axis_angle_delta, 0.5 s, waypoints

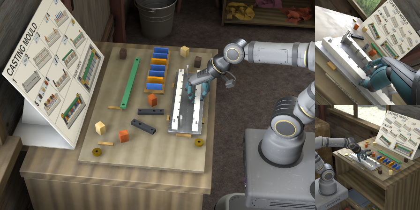R 349 -54 43, 1 -1 -100, 100 -2 1, 11, tips 14 25 104, 25 49 105, 1 49 104. Base. Camera 360 1114 1112, 7 -72 -69, -100 -9 -1

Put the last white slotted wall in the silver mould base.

position: 0.0 0.0 -0.9; rotation: -0.11 0.94 0.31 0.3; gripper: 0.0; thumb: 0.4 3.8 -2.1; index: -0.8 -1.7 -0.8; middle: 0.3 -1.6 -0.9
base: 0.0 0.0 0.0
